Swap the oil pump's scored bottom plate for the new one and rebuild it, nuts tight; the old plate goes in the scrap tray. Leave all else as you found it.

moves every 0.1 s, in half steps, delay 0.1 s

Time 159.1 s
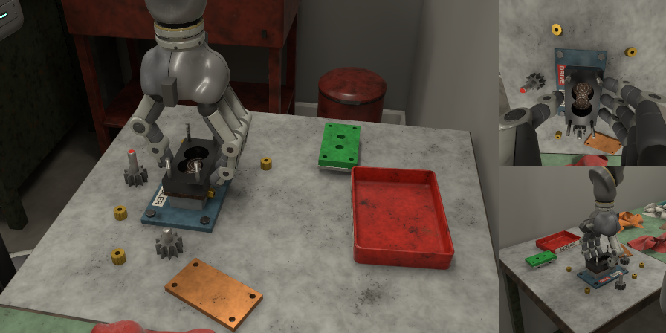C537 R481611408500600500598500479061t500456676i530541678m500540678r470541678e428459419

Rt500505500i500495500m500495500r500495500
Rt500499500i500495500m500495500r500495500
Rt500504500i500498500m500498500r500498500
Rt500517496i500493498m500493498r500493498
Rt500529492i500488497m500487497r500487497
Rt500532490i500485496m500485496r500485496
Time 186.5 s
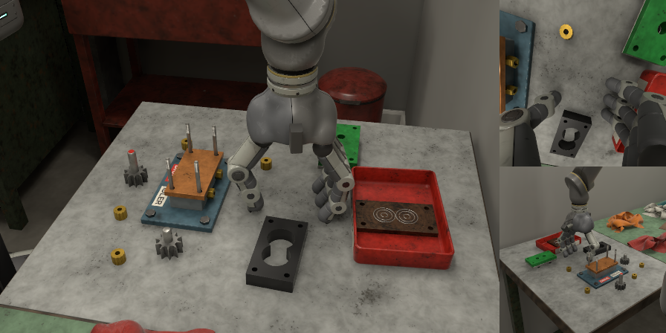C537 R514622398500600500600500503072t500451676i530546678m500546678r470546678e447481408

R500480500
R498464500
R498456500
R500458500
R500470500
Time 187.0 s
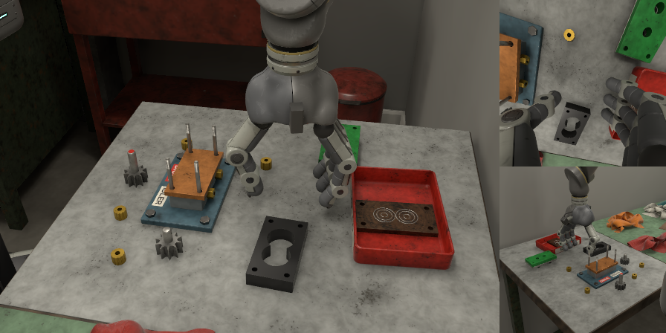C537 R514614398500600500600500503072t500451676i530546678m500547678r470546678e444477409

R500484500
R500496500
hold
hold
R496500484500504500500
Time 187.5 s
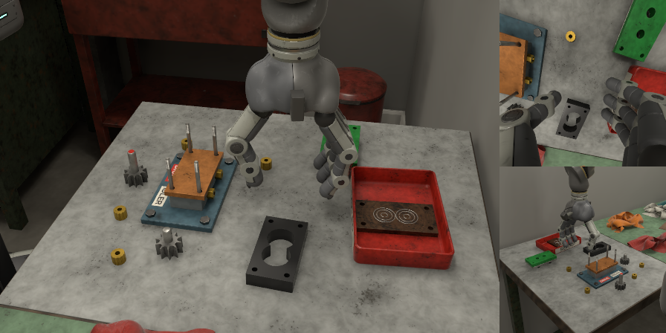C537 R514611398500600500600500503072t500451676i530546678m500547678r470546678e442475410

R493500467500510500500
R491500449500518500500
R487500435500524500500
R486500429500526500500
R485500432500526500500
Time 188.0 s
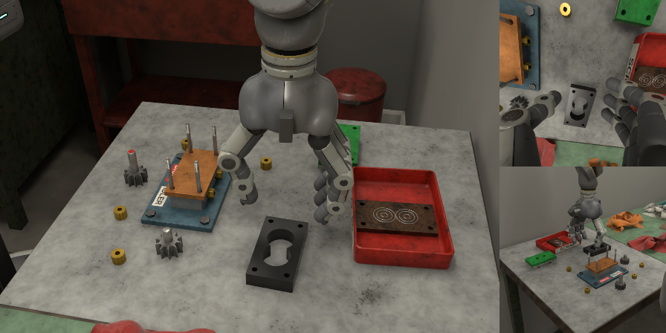C537 R512610384500600500599500485072t500451676i530546678m500547678r470546678e441476405

R488500445500520500500
R492500463500514500500
R496500480
hold
hold
